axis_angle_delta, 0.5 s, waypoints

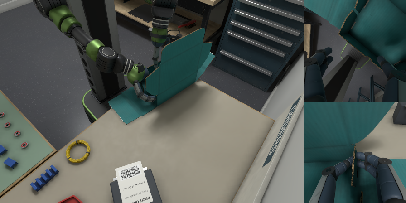R 534 -120 859, 88 1 -48, 0 -100 -3, 0, tips 0 -6 143, 12 9 141, -12 8 141. L 409 29 924, -12 24 -96, 46 -85 -27, 109, tips 0 64 146, 12 -63 147, -12 -63 147. Base. Camera 885 -462 1447, -45 43 -78, 67 74 2

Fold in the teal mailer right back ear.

right position: 0.2 0.0 -0.1; rotation: -0.02 0.71 0.71 0.2; thumb: 0.0 1.6 -0.8; index: 0.0 -1.4 -0.7; middle: 0.0 -1.3 -0.6
left position: 0.2 0.0 -0.1; rotation: 0.33 0.91 -0.25 0.1; gripper: 10.9; thumb: 0.0 0.0 0.0; index: 0.0 0.0 0.0; middle: 0.0 0.0 0.0
base: 0.0 0.0 0.0
